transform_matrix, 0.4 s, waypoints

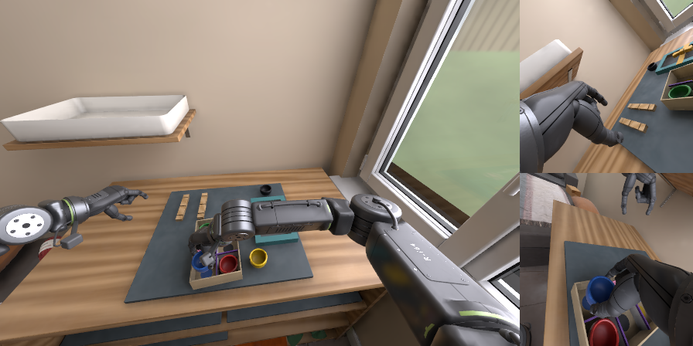R 402 111 97, -17 14 -97, 65 76 0, 32, tips 12 8 105, 13 68 105, 5 38 52, -9 36 47, -18 35 43. L 533 296 183, 41 -24 -88, -71 53 -47, 37, tips 13 -6 105, 13 -72 106, 5 -37 62, -8 -34 56, -18 -33 50. Base. Camera 140 -10 552, 81 -11 -58, -13 -99 0
right matrix: -0.739 0.652 -0.173 0.402 0.636 0.759 0.144 0.111 0.225 -0.004 -0.974 0.097; gripper: 0.032; thumb: 0.012 0.008 0.105; index: 0.013 0.068 0.105; middle: 0.005 0.038 0.052; ring: -0.009 0.036 0.047; little: -0.018 0.035 0.043
left matrix: -0.576 -0.707 0.411 0.533 -0.816 0.525 -0.241 0.296 -0.046 -0.474 -0.879 0.183; gripper: 0.037; thumb: 0.013 -0.006 0.105; index: 0.013 -0.072 0.106; middle: 0.005 -0.037 0.062; ring: -0.008 -0.034 0.056; little: -0.018 -0.033 0.050
base: 0.000 0.000 0.000

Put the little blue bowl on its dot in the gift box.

right matrix: -0.732 0.659 -0.171 0.402 0.642 0.752 0.149 0.111 0.227 0.000 -0.974 0.072; gripper: 0.018; thumb: 0.013 0.024 0.103; index: 0.014 0.053 0.103; middle: 0.005 0.038 0.053; little: -0.018 0.034 0.044
left matrix: -0.576 -0.707 0.411 0.532 -0.816 0.526 -0.240 0.295 -0.046 -0.474 -0.880 0.183; gripper: 0.036; thumb: 0.013 -0.005 0.105; index: 0.013 -0.072 0.105; ring: -0.008 -0.034 0.054; little: -0.018 -0.034 0.049
